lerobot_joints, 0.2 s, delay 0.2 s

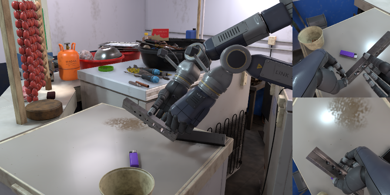R joints -44 78 118 59 -47 -40 58, 674 14 97, 53 78 -33, 23 -50 -83, 26, tips 17 27 124, 20 68 126, 3 68 126, -13 67 122, -28 64 109. L joints -18 28 3 78 -12 -70 69, 609 71 90, 20 -46 -86, -73 -65 18, 3, tips 15 -33 124, 16 -58 125, 7 -44 64, -10 -42 57, -22 -41 52. Torso joints 678. Camera 682 740 402, 0 -95 -32, -100 0 0
{"right_j1.pos": -44.1, "right_j2.pos": 78.3, "right_j3.pos": 118.0, "right_j4.pos": 59.1, "right_j5.pos": -46.9, "right_j6.pos": -40.0, "right_j7.pos": 57.9, "right_grip.pos": 27, "right_thumb_x.pos": 17.2, "right_thumb_y.pos": 26.7, "right_thumb_z.pos": 124.1, "right_index_x.pos": 20.0, "right_index_y.pos": 68.4, "right_index_z.pos": 125.6, "right_middle_x.pos": 3.3, "right_middle_y.pos": 67.8, "right_middle_z.pos": 125.7, "right_ring_x.pos": -12.6, "right_ring_y.pos": 67.4, "right_ring_z.pos": 121.5, "right_little_x.pos": -27.5, "right_little_y.pos": 63.8, "right_little_z.pos": 109.4, "left_j1.pos": -17.8, "left_j2.pos": 27.9, "left_j3.pos": 3.2, "left_j4.pos": 77.9, "left_j5.pos": -12.3, "left_j6.pos": -70.2, "left_j7.pos": 68.7, "left_grip.pos": 3, "left_thumb_x.pos": 14.6, "left_thumb_y.pos": -33.4, "left_thumb_z.pos": 123.8, "left_index_x.pos": 15.8, "left_index_y.pos": -58.2, "left_index_z.pos": 125.2, "left_middle_x.pos": 6.6, "left_middle_y.pos": -44.4, "left_middle_z.pos": 64.0, "left_ring_x.pos": -9.7, "left_ring_y.pos": -42.0, "left_ring_z.pos": 57.0, "left_little_x.pos": -21.7, "left_little_y.pos": -40.9, "left_little_z.pos": 52.0, "t1.pos": 677.8}

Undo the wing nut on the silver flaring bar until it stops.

{"right_j1.pos": -44.3, "right_j2.pos": 78.4, "right_j3.pos": 118.0, "right_j4.pos": 59.4, "right_j5.pos": -46.7, "right_j6.pos": -40.2, "right_j7.pos": 57.8, "right_grip.pos": 12, "right_thumb_x.pos": 19.1, "right_thumb_y.pos": 61.9, "right_thumb_z.pos": 109.1, "right_index_x.pos": 20.3, "right_index_y.pos": 46.8, "right_index_z.pos": 118.5, "right_middle_x.pos": 4.5, "right_middle_y.pos": 55.7, "right_middle_z.pos": 121.2, "right_ring_x.pos": -11.7, "right_ring_y.pos": 62.4, "right_ring_z.pos": 120.0, "right_little_x.pos": -27.4, "right_little_y.pos": 64.2, "right_little_z.pos": 109.4, "left_j1.pos": -22.9, "left_j2.pos": 42.0, "left_j3.pos": 9.5, "left_j4.pos": 62.8, "left_j5.pos": -19.5, "left_j6.pos": -90.9, "left_j7.pos": 98.9, "left_grip.pos": 0, "left_thumb_x.pos": 17.5, "left_thumb_y.pos": -39.3, "left_thumb_z.pos": 122.3, "left_index_x.pos": 16.8, "left_index_y.pos": -52.3, "left_index_z.pos": 123.5, "left_middle_x.pos": 6.6, "left_middle_y.pos": -43.9, "left_middle_z.pos": 67.6, "left_ring_x.pos": -9.7, "left_ring_y.pos": -41.4, "left_ring_z.pos": 59.6, "left_little_x.pos": -20.7, "left_little_y.pos": -40.3, "left_little_z.pos": 54.6, "t1.pos": 678.0}
